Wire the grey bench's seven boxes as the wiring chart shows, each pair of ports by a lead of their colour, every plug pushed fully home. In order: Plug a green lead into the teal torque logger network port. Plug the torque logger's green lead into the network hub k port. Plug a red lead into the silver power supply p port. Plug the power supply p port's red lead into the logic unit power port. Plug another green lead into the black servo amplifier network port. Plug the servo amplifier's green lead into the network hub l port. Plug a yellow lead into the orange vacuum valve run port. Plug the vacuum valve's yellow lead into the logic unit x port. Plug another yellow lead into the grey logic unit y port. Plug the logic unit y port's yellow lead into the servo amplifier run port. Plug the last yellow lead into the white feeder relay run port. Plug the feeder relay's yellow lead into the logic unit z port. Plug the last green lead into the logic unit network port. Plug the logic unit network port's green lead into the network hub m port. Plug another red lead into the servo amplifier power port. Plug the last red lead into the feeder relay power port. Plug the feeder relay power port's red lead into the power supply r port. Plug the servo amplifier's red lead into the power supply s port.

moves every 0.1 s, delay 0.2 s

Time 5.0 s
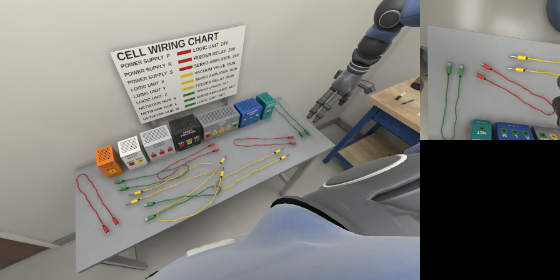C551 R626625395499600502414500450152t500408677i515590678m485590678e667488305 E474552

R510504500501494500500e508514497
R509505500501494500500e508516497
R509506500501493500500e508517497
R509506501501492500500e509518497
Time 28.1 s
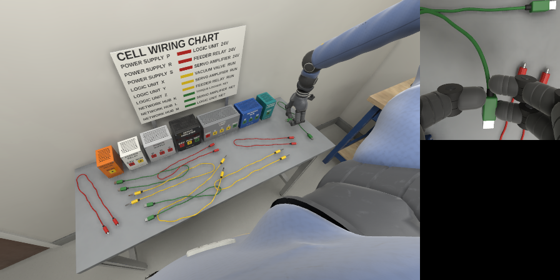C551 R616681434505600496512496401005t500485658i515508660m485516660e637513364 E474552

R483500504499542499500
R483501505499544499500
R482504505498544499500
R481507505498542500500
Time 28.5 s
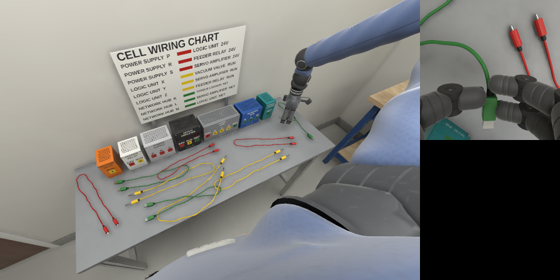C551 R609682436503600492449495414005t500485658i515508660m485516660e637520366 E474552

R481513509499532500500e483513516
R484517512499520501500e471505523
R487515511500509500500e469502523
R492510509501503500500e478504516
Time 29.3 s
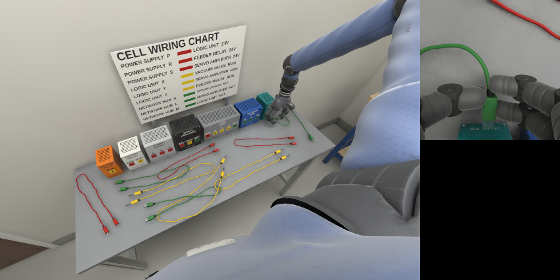C551 R598692443497599489409493459004t500485658i515508661m485516660e625526376 E474552

R498498500
R497498504m500488494e488502508
R496497508501499499500e481499512
R496497510e477498514
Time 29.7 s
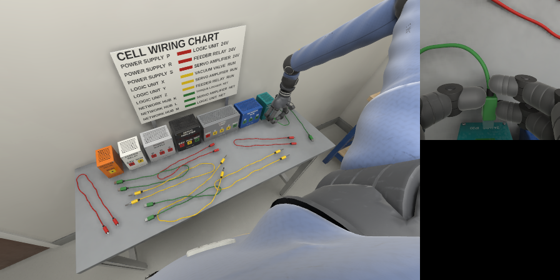C551 R598692444497599490409493459005t500485658i515508661m485516661e625526376 E474552

R495498509501499499500e476498514
R497498506e480499511
R498498504e485500508
R498498502e486502508
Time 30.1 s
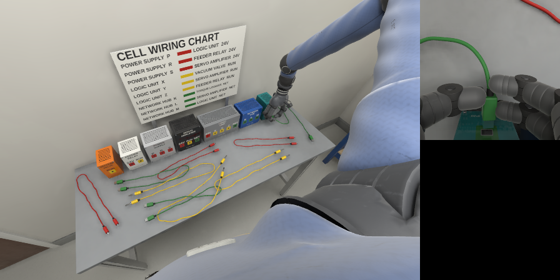C551 R596692448498600490410494457005t500485658i515508661m485516661e617523381 E474552

R498498502e486502508
R498498503500500502500e485501508
R498498502499500503500e487502507
R498497502502500500500t500515492i500486492m500486493
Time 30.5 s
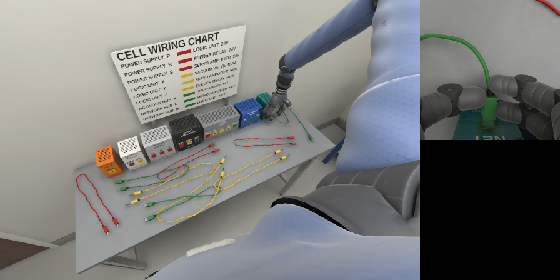C551 R595692450498600490410494458005t500484658i515508661m485516661e612520383 E474552

R498497502506500497500t500516490i500485491m500485492
R498497502t500518489i500483490m500483491
Rt500519488i500483489m500483490
R498497503501501499500
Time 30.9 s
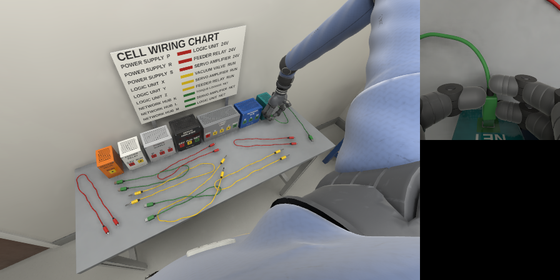C551 R595692451499600494410496457005t500485658i515508661m485516661e609518384 E474552

hold
hold
R497496505501500502500
R496496508502500504500
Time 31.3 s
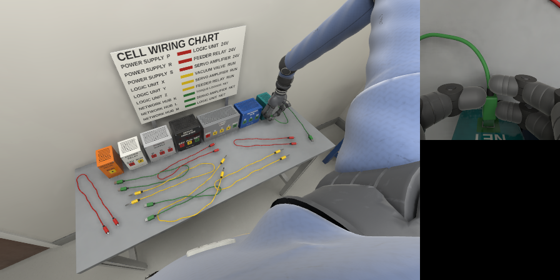C551 R595692451499600495409497458005t500485658i515508661m485516660e609518384 E474552

R495496510
R493495512
hold
hold
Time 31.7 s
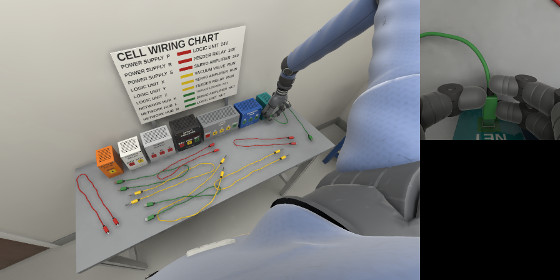C551 R595692452496600496409494458005t500485658i515508661m485516661e611519384 E474552

hold
hold
R498496501
R498497499
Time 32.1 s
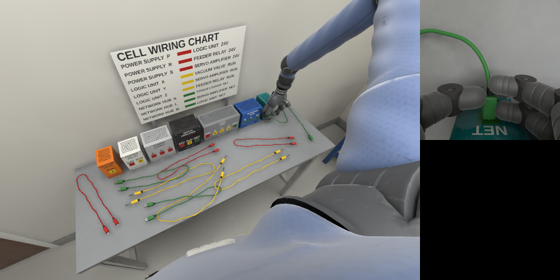C551 R594692453495600497410494457005t500485659i515508660m485516660e611519383 E474552

R499498499t500514491i500489493m500487493
R499497499t500504496i500501497m500496497
Rt500497499i500509499m500502499
Rt500496500i500510500m500503500
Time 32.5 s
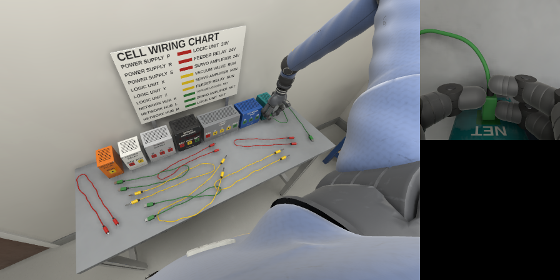C551 R594692452495600497410494457005t500484659i515508661m485515660e612519383 E474552

Ri500509500m500502500
Rt500498501i500504501m500502500
Ri500501500
Rt500501500
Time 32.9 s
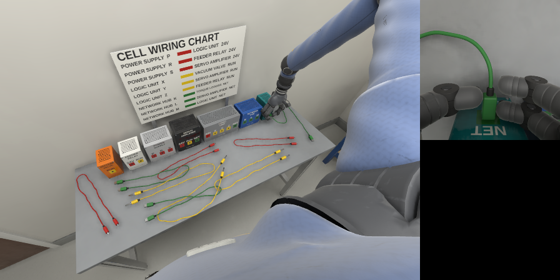C551 R594692452495600497410494457015t500480658i515518660m485518660e612519383 E474552

R500494498t500501500i500499500
R501489497499499500500
R505483493500495500500m500500499
R512478489500489499500m500499500
R523476482500477499500m500499500
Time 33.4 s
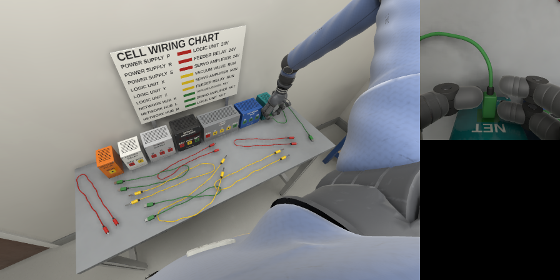C551 R594690452495600496410494457016t500481659i515518660m485519660e612517382 E474552

R530477478500464500500t500496500i500504500m500503500
R531484478501458500500m500503500e491478497
R528490480501456500500i500503500e485484502
R525494482500455499500
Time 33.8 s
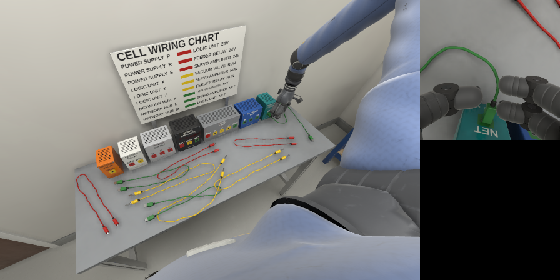C551 R604681445497600496430495428016t500480659i515519660m485519660e615506377 E474552

R523497484501455500500
R523498483501455500500
R524498483501455500500e482497507
R522498483500456501500e482500508
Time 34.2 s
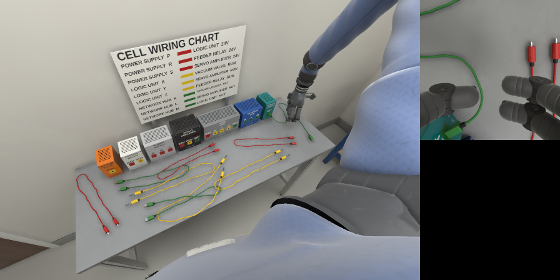C551 R616679438501600497493497400022t500477659i515522660m485521660e608497377 E474552

R522498483500456501500e485502508
R523498483501455501500e486504508
R523498483501455501500
R523499483500455501500
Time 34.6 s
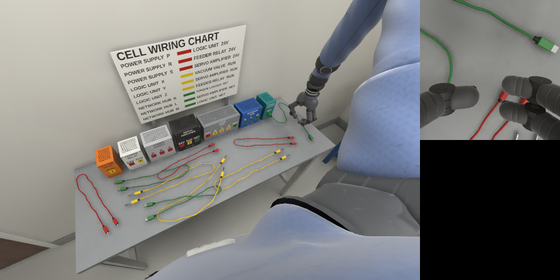C551 R626678431502600498558498419022t500477659i515522660m485521660e600494380 E474552

R525500483500455501500
R527503481500457501500e494519511
R528505480500460501500e498522510
R525508483500469501500e512521504
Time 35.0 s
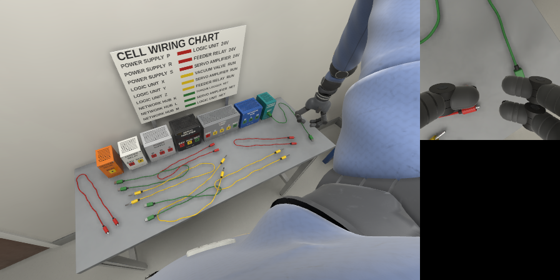C551 R637679424501600500597499476022t500477659i515522660m485521660e594495383 E474552

R520509486500480501500e522517498
R512505491500490501500e519511497
hold
hold
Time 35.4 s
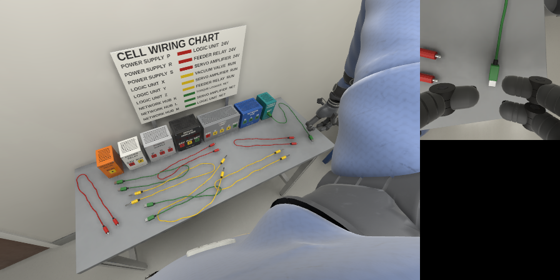C551 R648683417500600500597500524022t500477659i515522660m485521660e597501384 E474552

hold
R498507501500502500500e515512498
R498518504500504500500e527517494
R499526508501506500500e535524492
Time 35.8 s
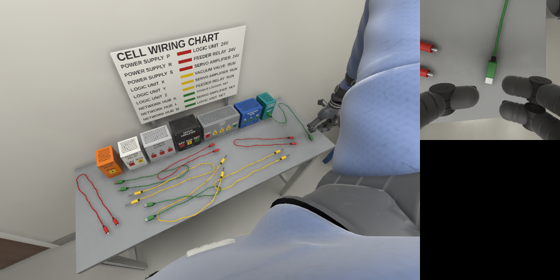C551 R648684417500600500597500526022t500477659i515522660m485521660e598501384 E474552

R498529510501506500500e537527491
R498525506500505499500e533527492
R498518502e526523493
R498512500e518519495
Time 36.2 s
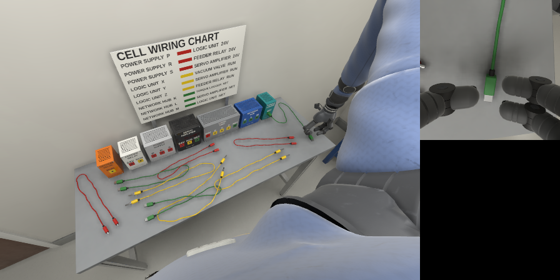C551 R648695420499600500598501519022t500477659i515522660m485521660e611509380 E474552

R498509499501500500500e514517496
R499507499e512516497
R500505499e511514497
Re508511498
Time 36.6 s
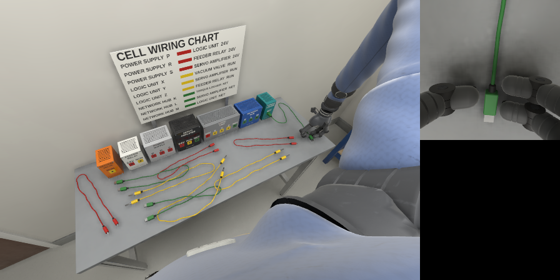C551 R647702421500600500599500516022t500477659i515522660m485521660e620514377 E474552

hold
hold
Rt500506500i500496500m500496500
hold
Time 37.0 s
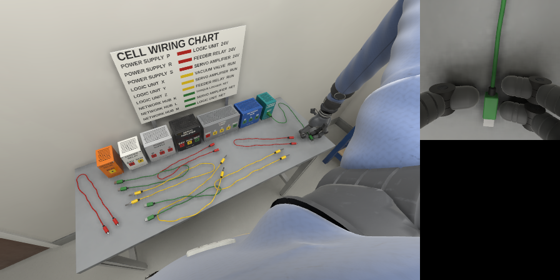C551 R647703421500600500599500516022t500477658i515521660m485521660e623516376 E474552

Ri500496500m500496500
Rt500503501i500496501m500496501
R499500498i500496501m500496501
Rt500497501i500496501m500501501
